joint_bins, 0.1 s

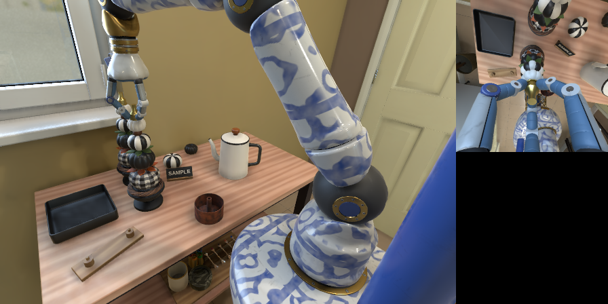R joints -29 29 -12 68 6 84 126, 542 193 1059, 1 0 -100, -31 -95 -1, 18, tips 0 -18 145, 15 8 144, -14 9 144. Torso joints 469. Base. Camera -50 359 1258, 68 -56 -47, -62 -78 4

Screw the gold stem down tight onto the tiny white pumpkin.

124 129 121 128 132 128 164 5 128 128 128 128 128 128 128 128 128 128 128 128 128
